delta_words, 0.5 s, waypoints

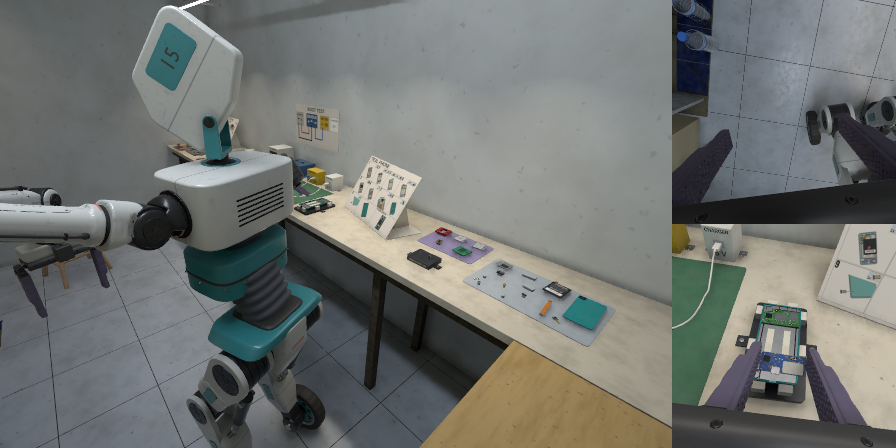R -150 537 1525, 58 64 50, 66 0 -76, 54. L -653 532 671, 0 100 0, 51 0 86, 128. Base. Camera 1446, 1 42 91, 100 -2 0

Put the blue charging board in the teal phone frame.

R down 16 tipaway 0 close 3 L right 1 up 1 near 1 B500500500
